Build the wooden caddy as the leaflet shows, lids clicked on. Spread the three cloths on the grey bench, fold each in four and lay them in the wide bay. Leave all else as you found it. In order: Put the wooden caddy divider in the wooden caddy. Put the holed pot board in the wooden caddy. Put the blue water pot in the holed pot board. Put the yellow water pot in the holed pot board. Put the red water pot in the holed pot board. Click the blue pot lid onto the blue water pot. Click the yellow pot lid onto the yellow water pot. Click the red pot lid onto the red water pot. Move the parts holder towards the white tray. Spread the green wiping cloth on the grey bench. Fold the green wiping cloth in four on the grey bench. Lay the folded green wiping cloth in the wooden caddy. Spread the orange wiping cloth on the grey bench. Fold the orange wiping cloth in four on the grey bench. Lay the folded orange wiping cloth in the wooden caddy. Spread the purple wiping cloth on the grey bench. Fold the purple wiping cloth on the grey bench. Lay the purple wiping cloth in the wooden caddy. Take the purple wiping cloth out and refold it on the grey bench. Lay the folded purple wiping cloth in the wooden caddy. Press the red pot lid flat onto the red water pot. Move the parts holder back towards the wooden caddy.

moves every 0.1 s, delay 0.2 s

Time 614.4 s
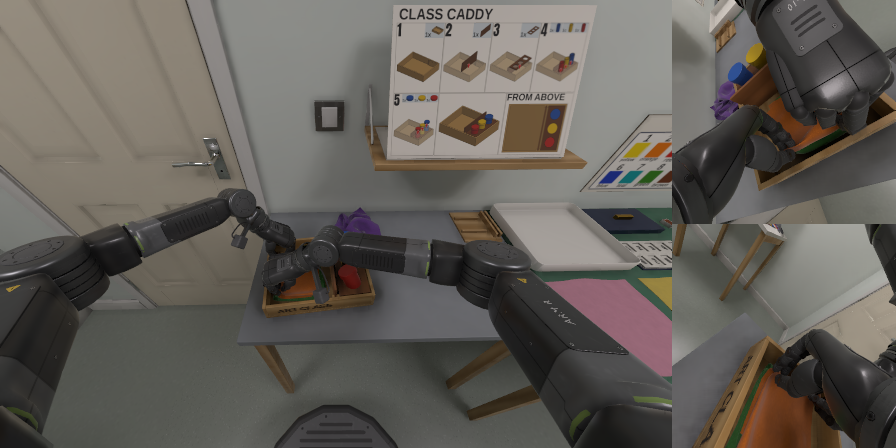C544 R460640334483598514402484487000t513536624i524549625m506550626r490543556l478542551e565585308 L457640359483599498402483487000t516464625i524450625m506449625r490457556l478458551e396572300 E500542

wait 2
Rt503513496i498497498m499493496r500500501 L502498499t500485495i498505498m500505497r500500501
Rt503506498i499503500m500501498r500498503l501499503 Lt499493497i499498500m500498499r500501504l500501501
R502498499500501500500t502498499i501513501m500509499r500499505l501498507 L503498499t499501499i500490500m500491500r500502508l501501504
Rt502495500i501513501m500511500r500499505l500498505 L503498500t499505499i501486501m500490500r500501506l501502505
Rt501493501i500509500m500510501 L502498500500500501500t499507500i500490500m500492500r500500502l500501504
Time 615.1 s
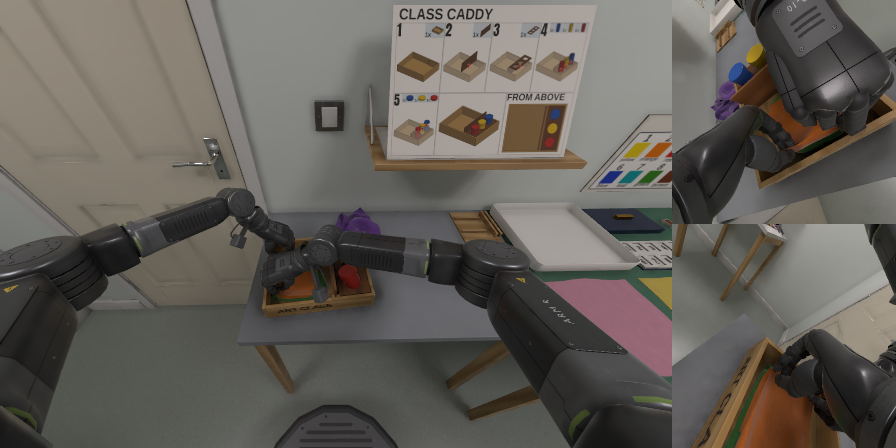C544 R460639334483598514402484487000t513536624i523550625m506550626r490543557l478542551e564585309 L457639359483599498402483487000t516464625i524450625m507448625r490457556l478458551e396572300 E500542

Rt500496501i500503500r500500502l500500502 Lt499504500i500496499m500496500r500500502
R501499499m500501500r500500502 Li500500499m500499500l500500502
Ri500499500r500500502 Lm500501500r500500502
Rr500500502l500500501 Lr500500502l500500502
Lr500501501
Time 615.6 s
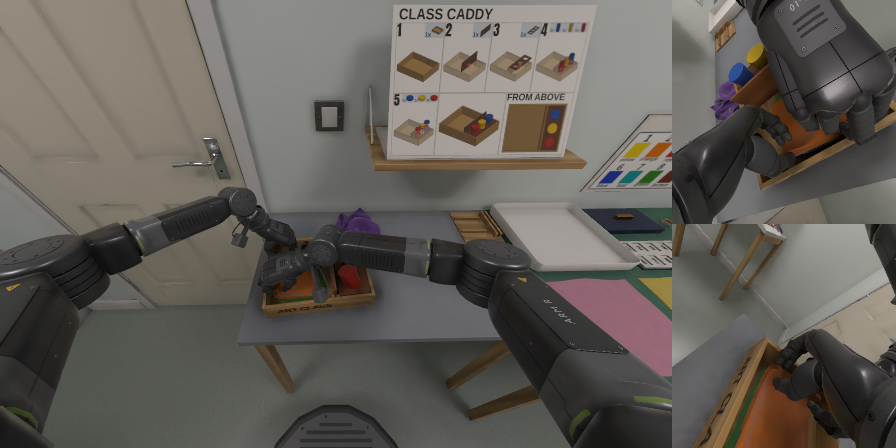C544 R460639334483598514402485488017t515531624i524563626m506563626r490541564l478540558e565585309 L457639359482598498402482487017t515469624i524437625m507437625r490459564l478460557e396572300 E500542

Rr500499501 Lr500501501l501500501
Rr500499501l501499501
R501498499 L501498499l501501501
R501495498 L501495499
R501491498 L501490500
R502486498 L501486500e499491502
R502483497 L500483501
R501482497500500501500 L500482501500500499500
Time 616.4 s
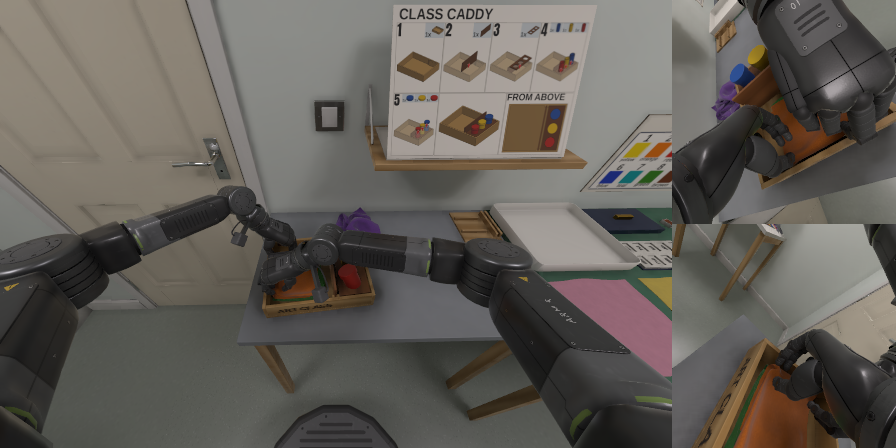C544 R460638334483598514402485488016t515531624i524562626m506562625r490540566l479539560e565584309 L457638359482598498402482487016t515469624i524437625m507438625r490460566l479461560e396571300 E500542

R501482498 L501481501
R501486498 L501486500
R501489498 L501489500
R501494498 L500494499
hold
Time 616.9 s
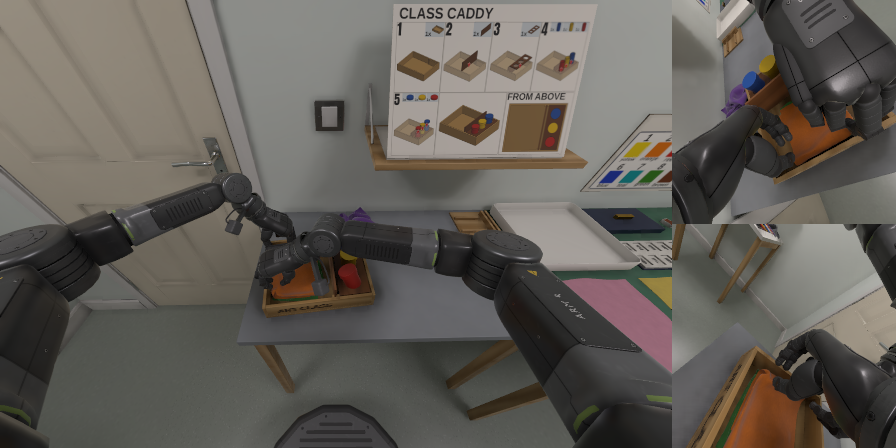C544 R460629333482597514402484488016t515531624i524562626m506562625r490540566l479539560e567580310 L457629360483599498402483487016t515469624i524437625m507438625r490460566l479461560e395567300 E500542

hold
R501499499500499500500
hold
hold
R504495498499501499500t500498500i500503500m500503500 L499495499499499500500t500504500i500496500m500496500
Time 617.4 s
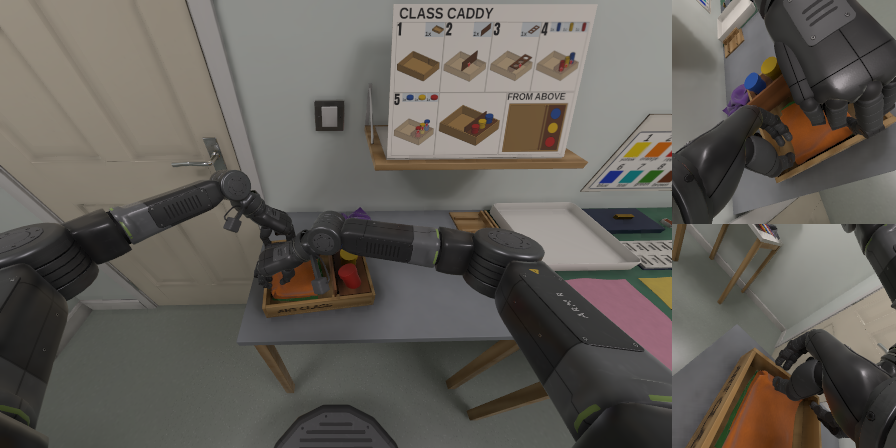C544 R461628333482597514402484487016t515531624i524562626m506562625r490540566l479539560e567580310 L457628360483599498402483488016t515469624i524437625m507438625r490460566l479461560e395566300 E500542

R508490497499502499500 L497490499499498499500t500508500i500492500m500492500
R512487497499502498500t500498500 L495487499499497498500
R513487497499502498500e510487502 L494487498499497498500
R514485497499502498500 L493486499499497498500
R514484496498503497500 L492484499499496498500
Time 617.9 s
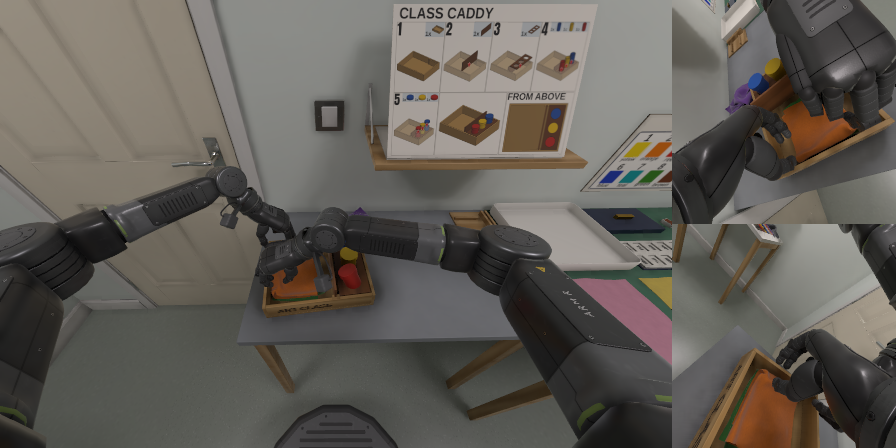C545 R463625332484598512402485489021t515529624i524565626m506565625r490540566l479539560e569578310 L456625360485599496402484485030t514475624i524430625m507431625r490460566l479461560e394566299 E500542

R515483496498503497500 L492483499499496497500
R516483496498503497500 L492482498499496497500
R520486498498504498500 L494485497498495497500
R522491499498506498500 L498488495497493497500
R525495502499507499500 L500492494497491497500
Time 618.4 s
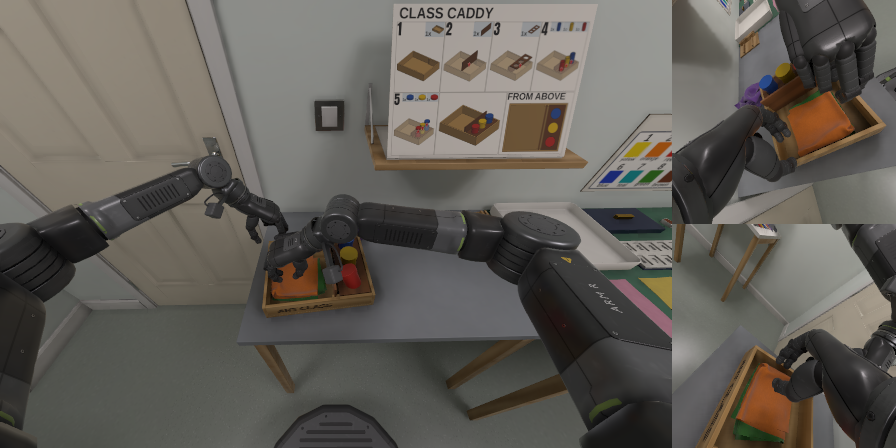C545 R471618331489599511401490494022t515528625i524565626m506565625r490540566l479539560e575571311 L451618360490599493403489479032t514477624i524429625m507430625r490460566l479461560e390563297 E500542

R527498504499508500500 L501494493497490497500e493495494
R528499505499509500500 L502495492496490497500
R529499504499509499500 L503494492496489497500
R530500504499509499500 L503494491496489497500
R530499505498509500500 L502493491497489497500
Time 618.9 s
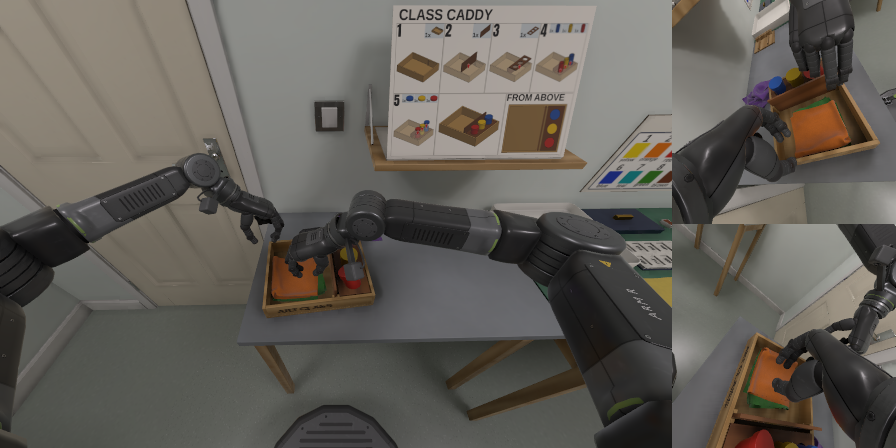C544 R483616332492599509401491507022t515528625i524565626m506565625r490540566l479539560e586569307 L451614357497599487407492465032t514477624i524429625m507430625r490460566l479461560e386562294 E500542

R530499505498509500500 L502493492497489497500
R531499505499510499500 L502494492496489496500
R531500505499510499500e522494487 L502494491496489496500
R531499505499510500500 L502494491496489497500
R531499505498510500500 L502494491496488497500
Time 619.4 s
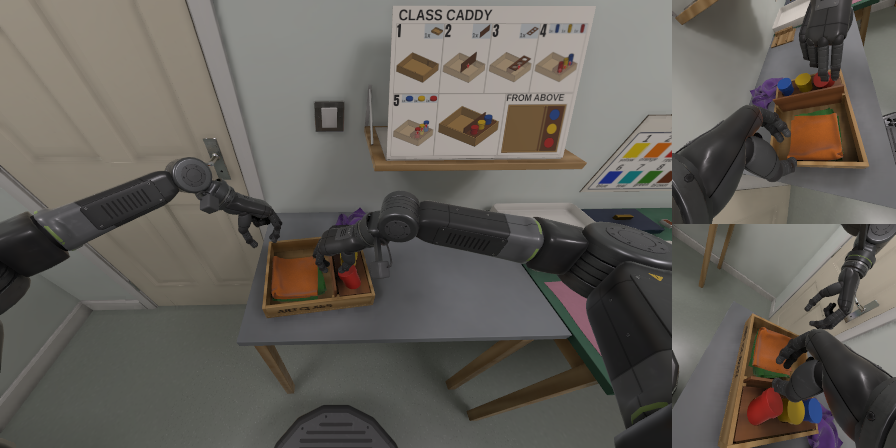C544 R498616335494600508403492524022t515528625i524565626m506565625r490540566l479539560e598568301 L452612353506598480415495447032t514477624i524429625m507430625r490460566l479461560e381561289 E500542

R531499505498510499500 L502493491496488496500
R531499505499510499500 L502494491496489496500
R530499505499510500500 L502494491496489497500
R529501506499510500500 L503495491496489497500
R527503509499509500500 L505495491496489496500
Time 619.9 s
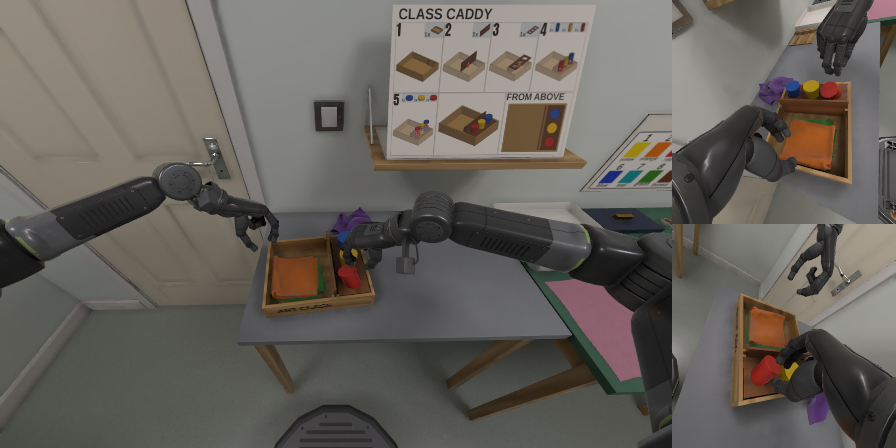C544 R513616337496600506408494540022t515528625i524565626m506565625r490540566l479539560e609566292 L453609349516596476426495433032t514477624i524429625m507430625r490460566l479461560e377560285 E500542

R523506513499509499500 L507496491497489495500e494496492
R519510517499510500500 L509497492497489495500
R517512518499511500500 L510497492497489495500
R517511518499510500500 L511498492496490495500
R516510517499510500500 L511497492496490495500
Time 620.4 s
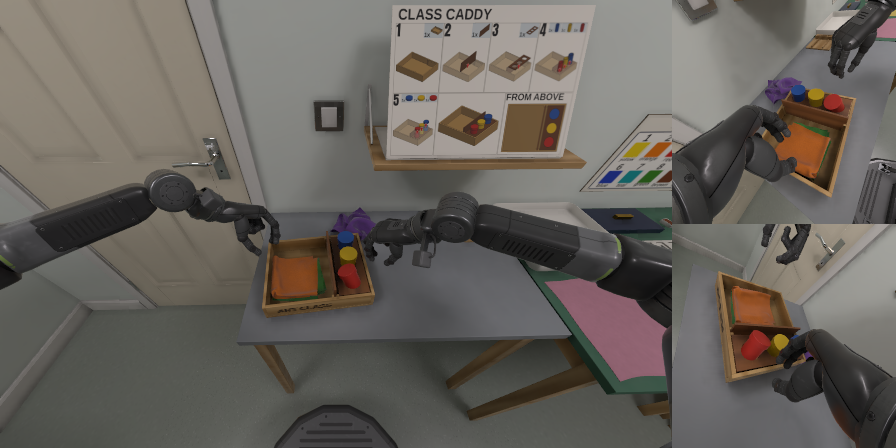C544 R527619344497600505418495557022t515528625i524565626m506565625r490540566l479539560e615567287 L456607345529592474442495419032t514477624i524429625m507430625r490460566l479461560e374559281 E500542

R516510517500510500500e500500500 L510497492497490495500
R515510516500509500500 L509497492497491496500
R514508515500508500500 L508498493497491496500
R513509513499508500500 L508498494497492496500
R513508513500508500500 L508498494498492496500
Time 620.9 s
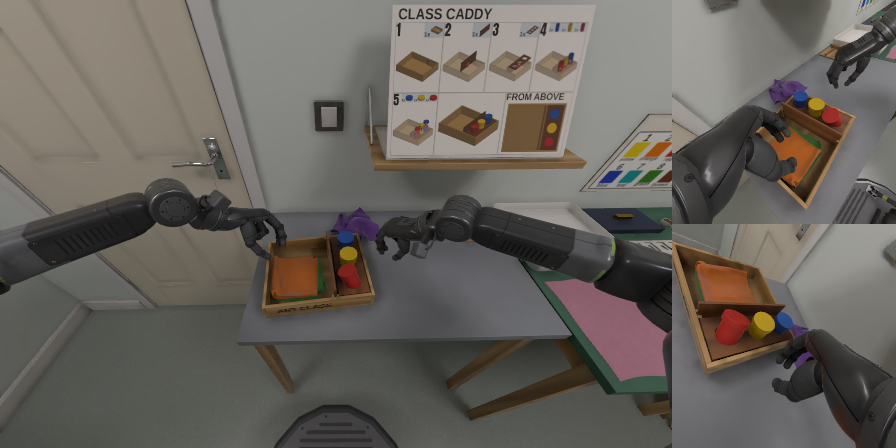C544 R535624352498600504428496569022t515528625i524565626m506565625r490540566l479539560e615568286 L461606341540588475456494410032t514477624i524429625m507430625r490460566l479461560e373559279 E500542

R512507512500507500500 L508498494498493496500
R511507511500506500500 L508498493498493496500
R510506510500506500500 L506498494498494497500
R508505509500505500500 L505498495498495498500
R505502505500503500500 L503498497499497499500
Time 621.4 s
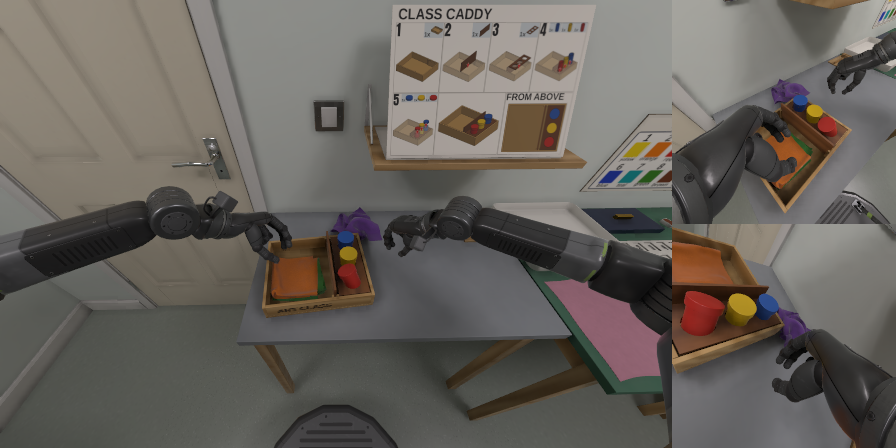C544 R541629359498600503438496579022t515528625i524565626m506565625r490540566l479539560e614570286 L466605339550583477469492405032t514477624i524429625m507430625r490460566l479461560e372559277 E500542

R502500501 L502499498
hold
R500499499
hold
hold
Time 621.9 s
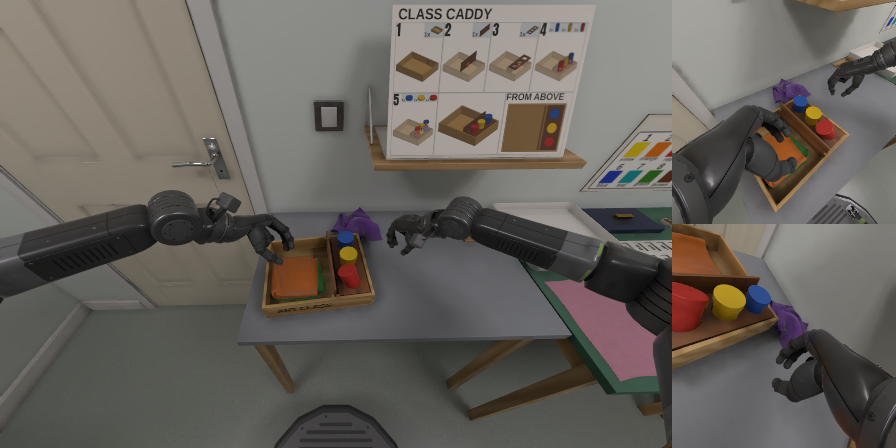C544 R544631363498600503443497582022t515528625i524565626m506565625r490540566l479539560e614570286 L468605337553582478474491404032t514477624i524429625m507430625r490460566l479461560e372559277 E500542

hold
hold
R499499499 L499499499
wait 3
R499502506
R497505514500498500500
R495508522499497500500
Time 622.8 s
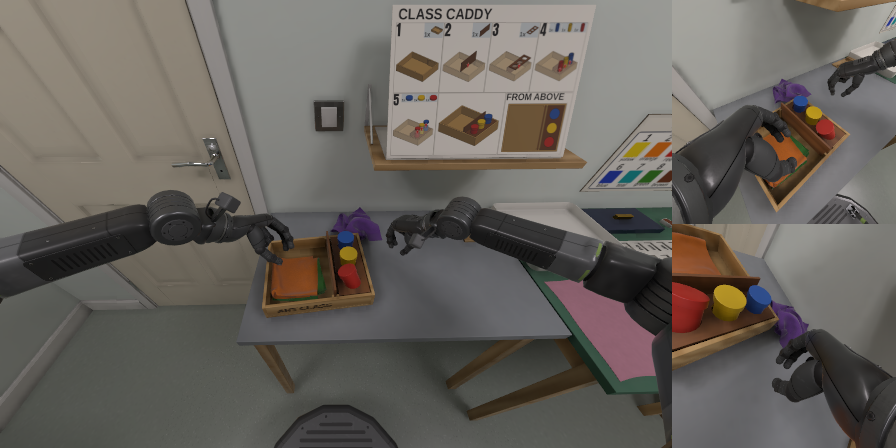C544 R544631363498600503443497582022t515528625i524565626m506565625r490540566l479539560e614570287 L468605337553582478474491404032t514477624i524429625m507430625r490460566l479461560e372559277 E500542

R493510527499497499500
R492512530500496499500
R491512530500496499500
R491513529500497500500
R490513528501498500500
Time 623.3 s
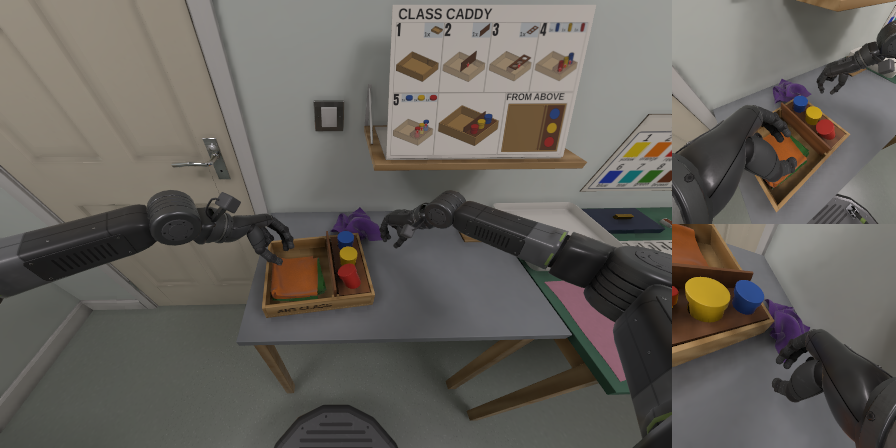C544 R541636374499600501439498579022t515528625i524565626m506565625r490540566l479539560e604573295 L468605337553582478474491404032t514477624i524429625m507430625r490460566l479461560e372559277 E500542

R490514528
R489512528
R491510521500500500500
R493507514
R497503507
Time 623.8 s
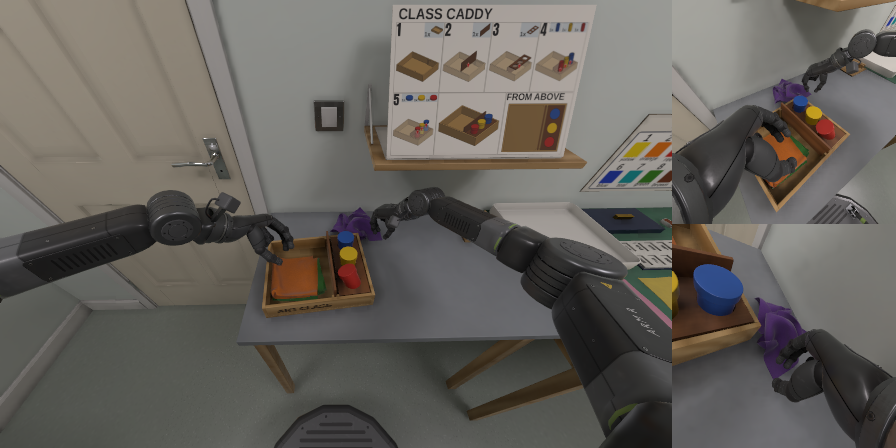C544 R536643390499600501436499577022t515528625i524565626m506565625r490540566l479539560e587579304 L468605337553582478474491404032t514477624i524429625m507430625r490460566l479461560e372559277 E500542

hold
hold
hold
hold
hold
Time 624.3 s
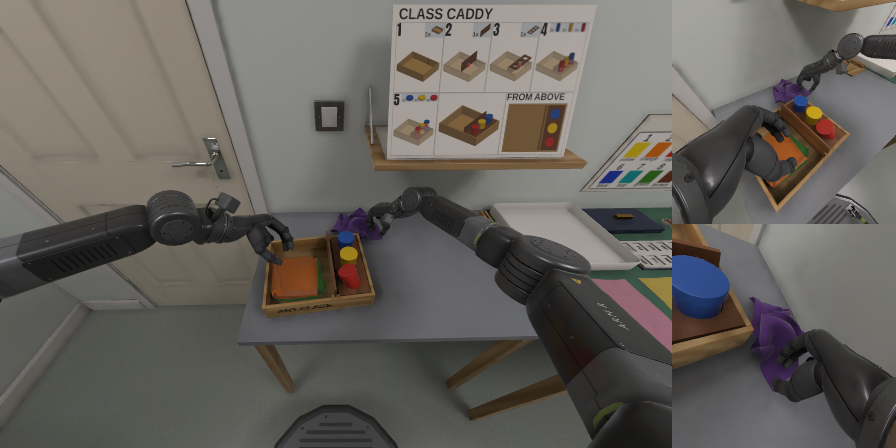C544 R534646394499600501436499577022t515528625i524565626m506565625r490540566l479539560e581580306 L468605337553582478474491404032t514477624i524429625m507430625r490460566l479461560e372559277 E500542

hold
R501498499
L501499499
hold
R501499499
hold
R501500500
R500501500
R500502501501500500500
R500502501
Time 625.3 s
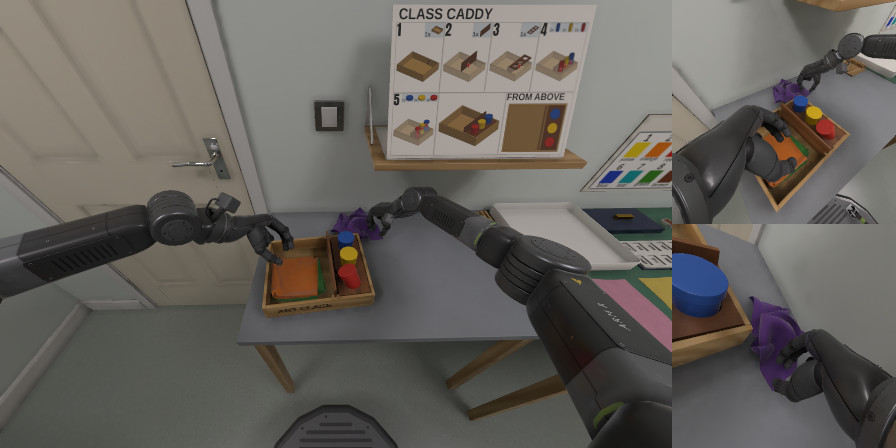C544 R535646394499600501436499577022t515528625i524565626m506565625r490540566l479539560e581580306 L468605337553582478474491404032t514477624i524429625m507430625r490460566l479461560e372559277 E500542

R500502500
hold
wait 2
R501500499
R501502499
R500504499
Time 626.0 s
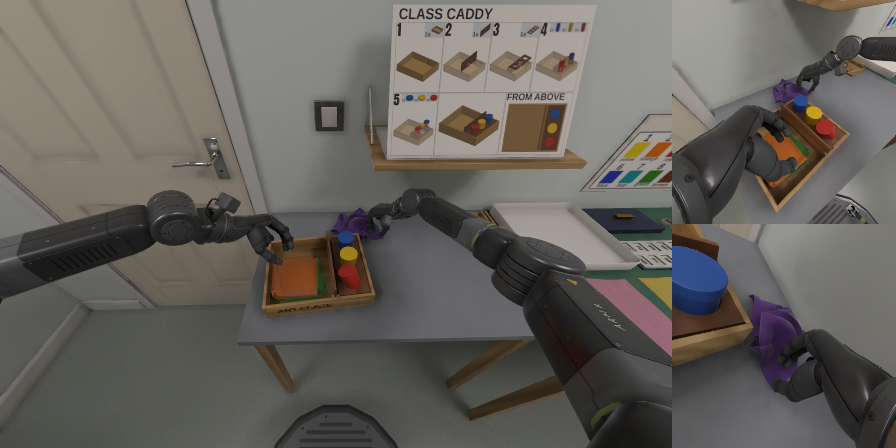C544 R534647394499600502436498577022t515528625i524565626m506565625r490540566l479539560e580581306 L468605337553582478474491404032t514477624i524429625m507430625r490460566l479461560e372559277 E500542

R500505499
R500505499
R501505499
hold
hold
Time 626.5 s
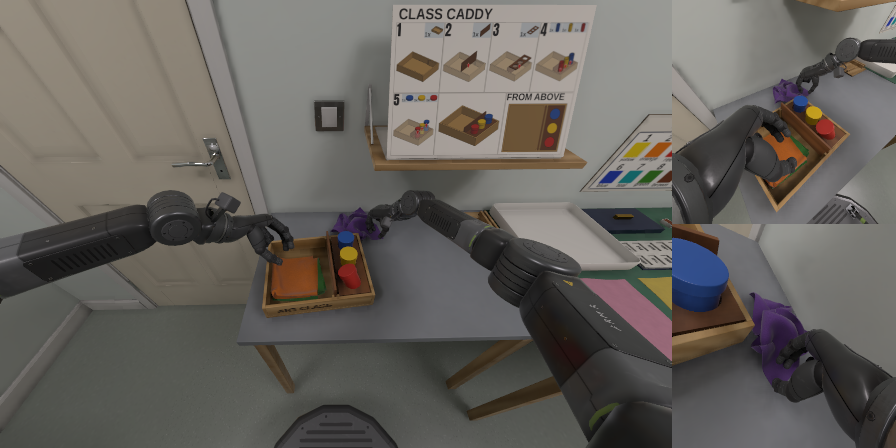C544 R534649395499600502436498577022t515528625i524565626m506565625r490540566l479539560e578582306 L468605337553582478474491404032t514477624i524429625m507430625r490460566l479461560e372559277 E500542

Rt501501500
R501504499
R501503498
hold
hold
hold
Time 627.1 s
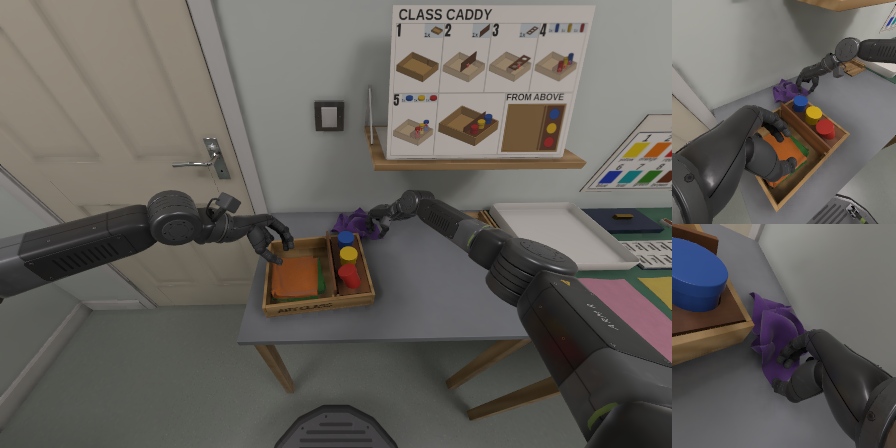C544 R534649395499600502436498577022t515528624i524565626m506565625r490540566l479539560e578582307 L468605337553582478474491404032t514477624i524429625m507430625r490460566l479461560e372560278 E500542

R501502498
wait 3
R501503498500500500500t501501500
R501503499499500499500
hold
R500503499499500499500
hold
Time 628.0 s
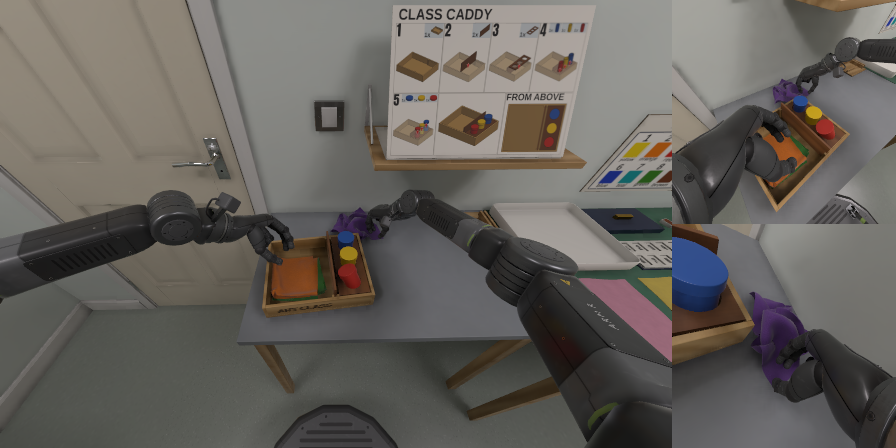C544 R534649395500600501436499577022t515528624i524565626m506565625r490540566l479539560e578582307 L468605337553582478474491404032t514477624i524429625m507430625r490460566l479461560e372560277 E500542

R501503498i500501500
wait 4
Rt501500500i500502500
hold
hold
Rt500505500i500496500m500495500
hold
Ri500495500m500495500
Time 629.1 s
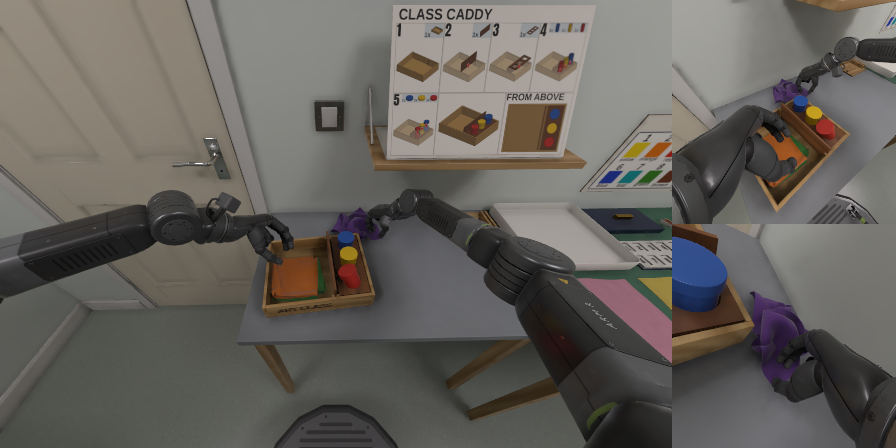C544 R534649395500600500436500577022t515529624i524566625m506565625r490540566l479539560e577582307 L468605337553582478474491404032t514477624i524429625m507430625r490460566l479461560e372560277 E500542

Rt500504500i500495500m500495500
Rt500504500i500495500m500495500
Rt500504500i500495500m500495500
Rt500504500i500495500m500495500
Rt500504500i500495500m500495500
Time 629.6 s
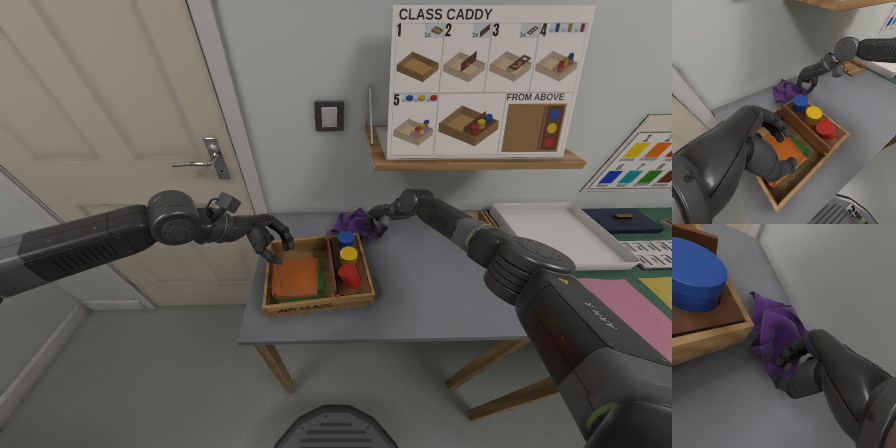C544 R534649395500600500436500577008t515535624i524558625m506557625r490540566l479539560e577582307 L468605337553582478474491404032t514477624i524429625m507430625r490460566l479461560e372560277 E500542

Rt500504500i500495500m500495500
Rt500505500i500495500m500495500
Rt500506500i500494499m500495500
Rt500507498i499497499m500497498
Rt501513496i498494498m499494497r500500498l500501498
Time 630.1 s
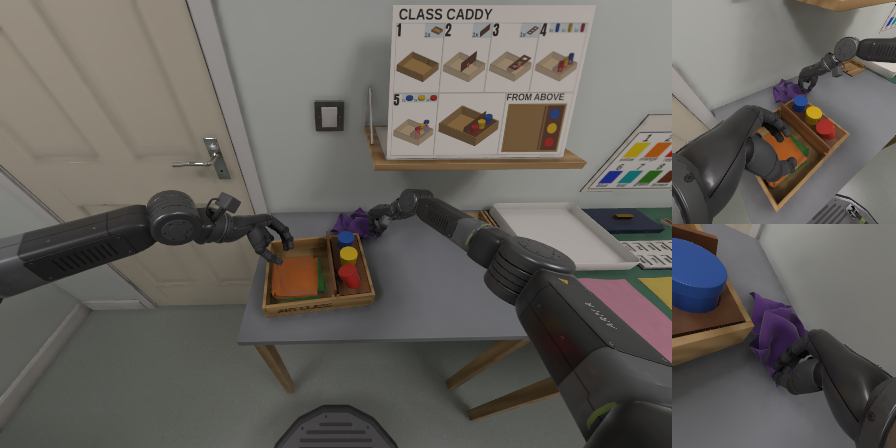C544 R534649395500600501436500577000t515537625i524552626m506551626r490540566l479539560e577582307 L468605337553582478474491404032t514477624i524429625m507430625r490460566l479461560e372560277 E500542

Rt501518493i498492497m499491495r500500497l501500497
R502503498t502519494r500500497l501500497
Rr500500497l501500497
Rr500500497
Rr500500497l500500498
